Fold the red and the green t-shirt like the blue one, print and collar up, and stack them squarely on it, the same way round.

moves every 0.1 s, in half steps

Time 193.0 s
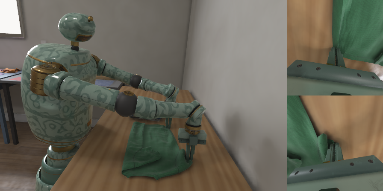C518 R556626419500600491600499495004e488560404 L541628491501600500400501505004e490572544

R497504500501500502495 L498504501501500502495
hold
R499504498498500501500
hold
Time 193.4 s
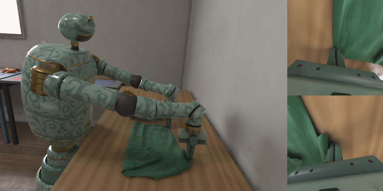C518 R556626419500600492600500495003e488560405 L541628491500600500400500505004e490572543

hold
hold
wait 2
R503492495502500496500 L498498501500500497500
R510482490502500493500 L498494501499500496500
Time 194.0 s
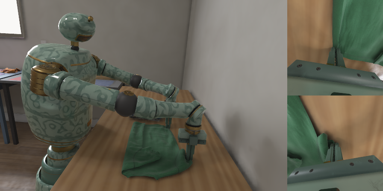C518 R556626419501600492600499495002e488560403 L541628491501600500400501505004e490572544

R511474488502500490500 L498492501499500496500
R511472488502498490500 L497490500499500496500
R511474488502498490500 L497488500501500494500
R510474490502500490500 L498490501501500494500
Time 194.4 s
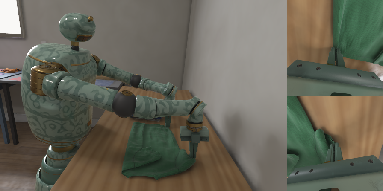C518 R559620416508599493600492495002e487558397 L540626491504600500400504505004e490572546

R504470492504500492500e493480467 L498490501501500494500
R498466494504500492500 L496492501499500493500
R494466492504500492500 L494492499499500493500
R494464492505500493500 L494492499499500493500
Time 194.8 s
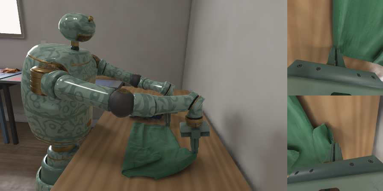C518 R559613415514599496599486495002e485554389 L540625491509600500401509505004e490572548

R496466493503500495500 L496490501499500493500
R495466494502500493500 L496492501499500493500
R493464495502498493500 L496492501501500492500
R495466494503498495500 L496492501501500492500
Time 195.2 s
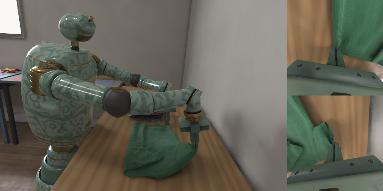C518 R558606413519598498598481495002e483551383 L539623491515599500401515505004e489572551

R496480495502500496500
L498500501499500498500
L499500498
L499498498
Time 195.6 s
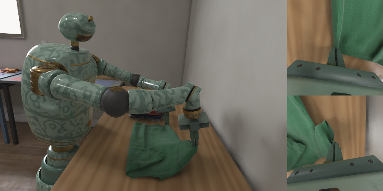C518 R558603413521598499598479495002e482550381 L539622491517599499402517505004e489572552

R500498500
hold
hold
hold
R484490500500500497500 L496498501500500497500
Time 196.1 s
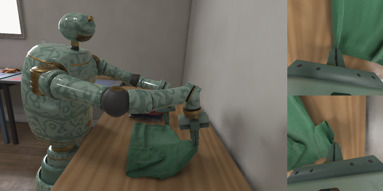C518 R558603413521598499598479495002e482550381 L539622491517598499402517505004e489572552

R470482501499500493500 L496496501499500493500
R462480500500500490500 L493496501501500492500
R458482503501500492500 L491496502501500492500
R456484503501500492500 L491496502500500490500
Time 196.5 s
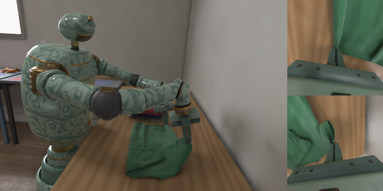C518 R550599413528596499596472495002e477548372 L538621492524597499403524505004e488572554

R451486504500500490500 L490496500500500490500
R447490505498500488500 L490496500500500490500
R446494503500500490500 L490496500500500490500
R446500503500500490500 L490496500498500488500
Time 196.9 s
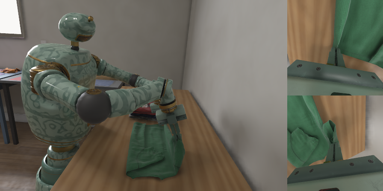C518 R539597414537593498593463495002e470548363 L536621491531595499405531505004e487573557

R446504503500498487500 L490496500498500488500
R447510505500498487500 L488498502498500488500
R447514505498500488500 L487500500500500487500
R449518503498500488500 L488500502500500487500
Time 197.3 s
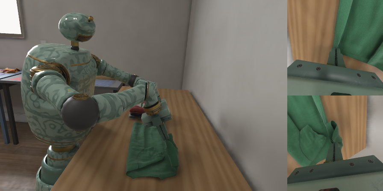C518 R527600414546589497589454496002e463549356 L533621492540592498408540505004e485575560

R453522502500500487500 L488500502501500489500
R456526503500500487500 L488502502501498489500
R458528503500500487500e479514487 L488502502498498488500
R463530502500500487500 L488502502498500488500
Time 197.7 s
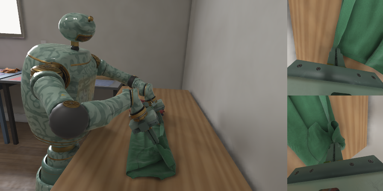C518 R518606415555584498584445495002e458553352 L531621492547588498412547504004e483577562

R467532504498500488500 L488502502500500490500
R471532503498500488500 L490504500500500490500
R476532502498500488500 L490504500500500490500
R478532502498500488500 L490504500500500490500
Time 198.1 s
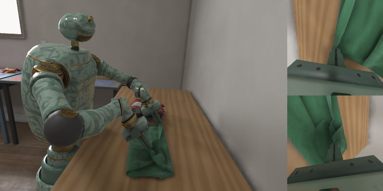C518 R512613415562579497579438496002e454558350 L529622492554584497416554504004e482579564

R480532501500500490500 L493504501500500490500
R484530500500500490500 L493504501501500492500
R488526502499500493500 L493504501499500493500
R493514501499500496500 L496502501499500496500
